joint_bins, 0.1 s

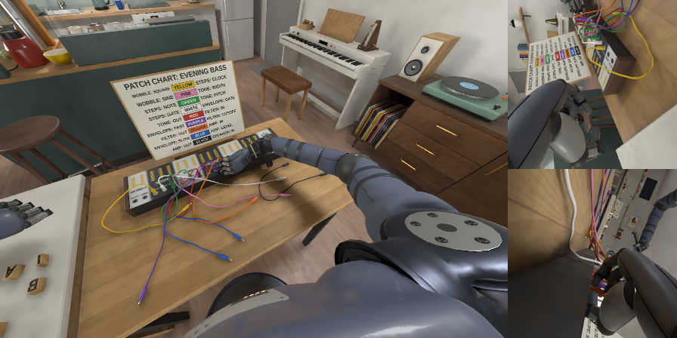R joints 51 36 -68 68 -39 57 8, 593 -75 63, 61 70 -37, -75 66 1, 0, tips 17 37 105, 18 57 108, 7 46 62, -10 43 55, -22 42 51. L joints -39 80 32 105 -62 39 75, 503 440 177, 70 12 -70, -18 98 -1, 10, tips 17 -29 107, 17 -65 107, 6 -43 74, -10 -40 66, -21 -40 59. Torso joints 659. Base. Camera 117 -28 605, 58 -24 -78, -38 -93 0

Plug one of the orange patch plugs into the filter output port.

128 128 128 128 128 128 128 1 128 128 128 128 128 128 128 128 128 128 128 128 128 128 128 128 128 128 128 128 128 128 28 128 128 128 128 128 128 128 128 128 128 128 128 128 128 128 128 128 128 128
